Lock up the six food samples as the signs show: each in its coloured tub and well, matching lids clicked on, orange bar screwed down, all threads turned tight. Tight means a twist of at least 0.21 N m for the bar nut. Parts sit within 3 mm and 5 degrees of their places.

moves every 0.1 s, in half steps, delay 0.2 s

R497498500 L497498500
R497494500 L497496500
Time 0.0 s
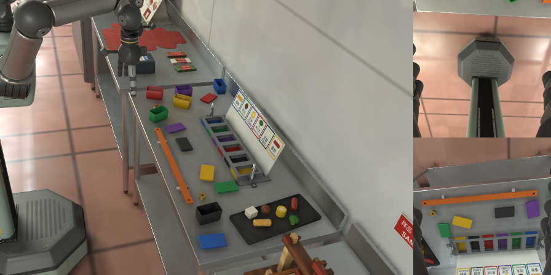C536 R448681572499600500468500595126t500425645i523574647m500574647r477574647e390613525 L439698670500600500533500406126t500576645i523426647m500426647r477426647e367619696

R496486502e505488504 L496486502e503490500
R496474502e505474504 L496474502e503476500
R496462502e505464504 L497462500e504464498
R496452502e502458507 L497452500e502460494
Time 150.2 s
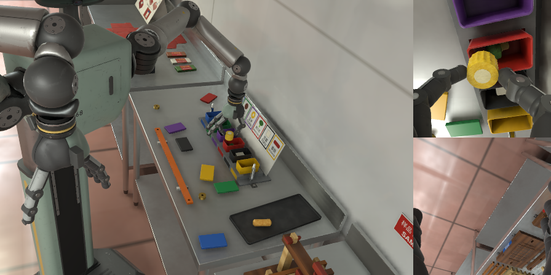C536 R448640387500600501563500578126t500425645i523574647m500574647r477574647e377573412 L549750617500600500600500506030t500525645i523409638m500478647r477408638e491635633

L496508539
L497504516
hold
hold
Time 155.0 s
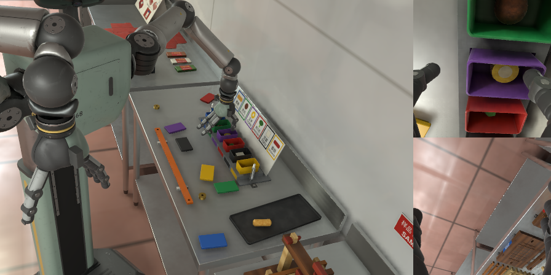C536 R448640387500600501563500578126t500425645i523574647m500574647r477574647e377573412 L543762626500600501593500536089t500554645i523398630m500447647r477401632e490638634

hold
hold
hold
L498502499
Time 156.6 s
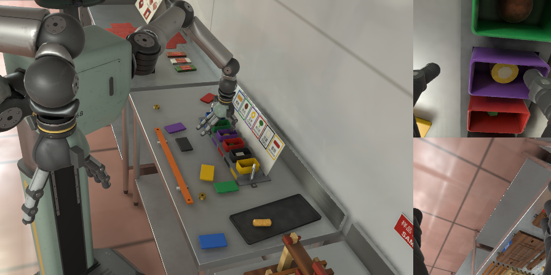C536 R448640387500600501563500578126t500425645i523574647m500574647r477574647e377573412 L542757625501600500593500537090t500555645i523398630m500447647r477401632e486636635

hold
hold
hold
L502480478500496500500
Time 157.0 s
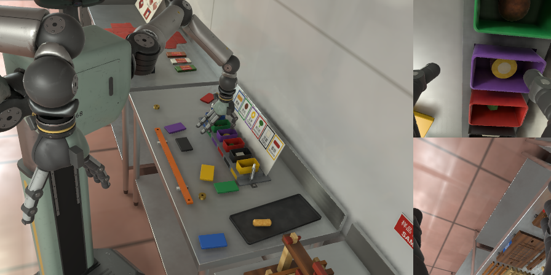C536 R448640387500600501563500578126t500425645i523574647m500574647r477574647e377573412 L542757625500600500593500537090t500555645i523398630m500447647r477401632e486636635

L509466455500490500500t500496500
L516476425500480500500t500493500m500504500
L524492400500474500500t500490500m500507500e543526486
L529500388500470500500t500490500m500510500
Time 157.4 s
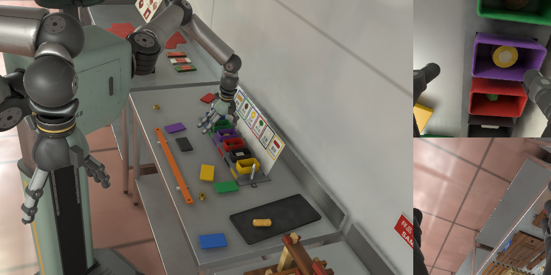C536 R448640387500600500563500578126t500425645i523574647m500574647r477574647e377573412 L543753618500600500591500542088t500553645i523398630m500447647r477401632e488637635

L531502385500464500500m500511500
L528502385499460502500t500495500m500511500
L525500386499458502500t500495500m500511500
L525500386500456500500t500495500m500511500
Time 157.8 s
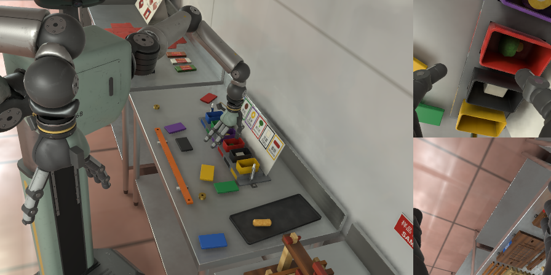C536 R448640387499600501563500578126t500425645i523574647m500574647r477574647e377573412 L550753594500600500578500563068t500544645i523398630m500458647r477401632e502642629

L527500384500454500500t500492500m500512500
L527500387500454500500t500490500m500506500
L528500385500454500500t500488500m500505500
L528500385500454500500t500497499m500507498
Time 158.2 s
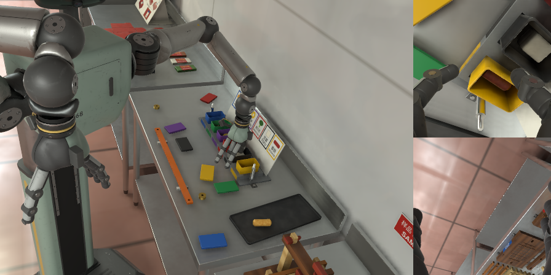C536 R448640387500600500563500578126t500425645i523574647m500574647r477574647e377573412 L557754569500600500553500585049t500538645i523398630m500471647r477401632e519647617

L527500390500456500500t500491498i500503502m500517495r500499499e569514414
L526500388498458499500t500498500i500500499m500501500r500497497e564512408
L525500386498458499500t500496500i500499499m500501500e557510407
L526500388500460500500t500499501m500492502e550514403
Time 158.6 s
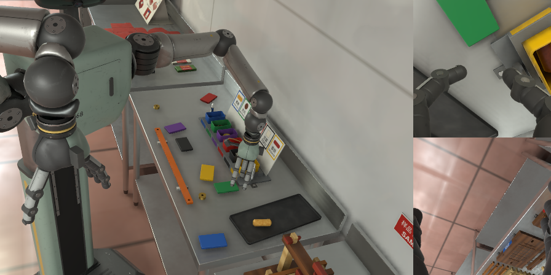C536 R448640387500600500563500578126t500425645i523574647m500574647r477574647e377572412 L564754544500600500522500598029t500529644i523400631m500482645r477401633e534651598

L528498385500464500500
L525500393500470500500
L522500406500476500500
L517498420498482499500
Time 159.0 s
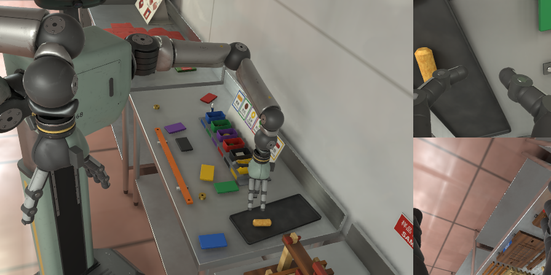C536 R448640387500600500563500578126t500425645i523574647m500574647r477574647e377573412 L571755517499600500491500600034t500527645i523397629m500476646r477402633e543654577

L513498438498486499500
L507498467
hold
hold
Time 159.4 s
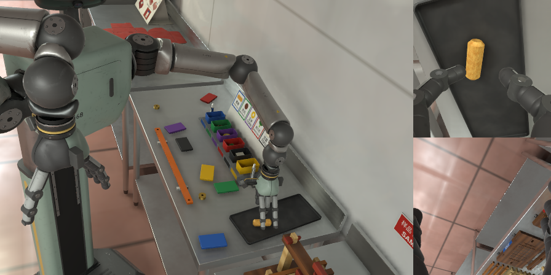C536 R448640387500600501563500578126t500425645i523574647m500574647r477574647e377573412 L574755503499600500480500598035t500527645i523397629m500475646r477402633e546656564

hold
hold
hold
L499500502
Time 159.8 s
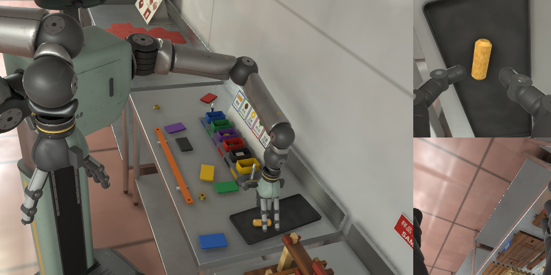C536 R448640387500600501563500578126t500425645i523574647m500574647r477574647e377573412 L574755503500600500481500598035t500527645i523397629m500475646r477402633e546656564

hold
hold
hold
L512516502501504498500
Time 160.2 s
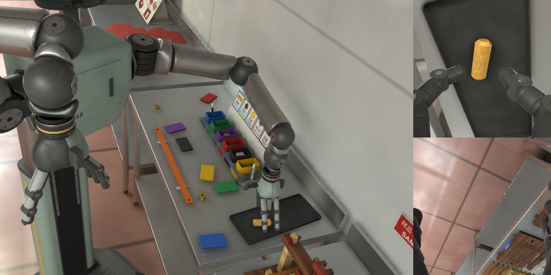C536 R448640387500600501563500578126t500425645i523574647m500574647r477574647e377573412 L574755503500600500481500598035t500527645i523397629m500475646r477402633e546656564

L523538501501510498500
L517554501500510500500
L507556501498508499500
L500546500
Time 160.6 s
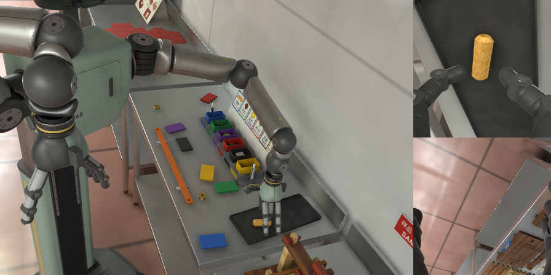C536 R448640387500600501563500578126t500425645i523574647m500574647r477574647e377573412 L578763503500600500486500599035t500527645i523397629m500475646r477402633e546659561

L497534500
L497518503
hold
hold
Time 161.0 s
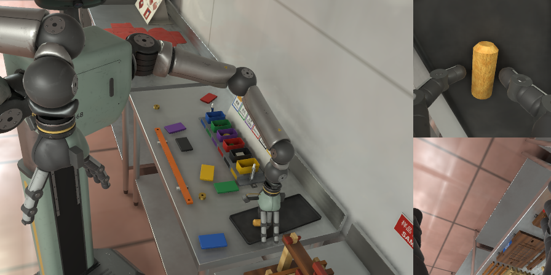C536 R448640387500600501563500578126t500425645i523574647m500574647r477574647e377573412 L578771503500600500487500599035t500527645i523397629m500475646r477402633e545663559

L497498500
hold
hold
L497498500
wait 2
L496498499
L494498500t500498500m500501500
Lt500494500m500505500
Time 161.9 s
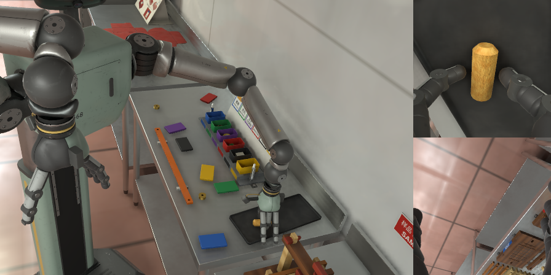C536 R448640387500600501563500578126t500425645i523574647m500574647r477574647e377573412 L578771503500600500487500599035t500527645i523397629m500475646r477402633e545663559

Lt500491500m500508500
Lt500489500m500511500
Lt500496499i500501501m500504499r500497497
Lt500496499i500505505m500504499r500499499
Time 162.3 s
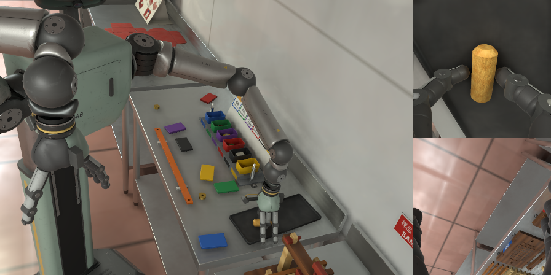C536 R448640387500600501563500578126t500425645i523574647m500574647r477574647e377573412 L578771503500600500487500599020t500520646i523397629m500482647r477402633e545663559

L497494503t500495498i500506505m500506498r500501500e503494490
L493470512i500506505
L485446527i500504503r500500499
L473446561500498500500t500496499i500504503r500498499
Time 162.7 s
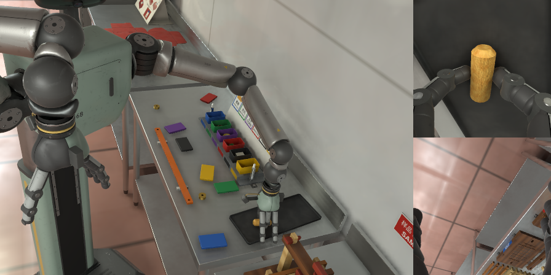C536 R448640387500600501563500578126t500425645i523574647m500574647r477574647e377573412 L577769504500600500487500599018t500519645i523403634m500482646r477405636e545661561

L460458592502496501500
L454470608500496500500i500504502
L453478609500496500500
L452484614502494501500
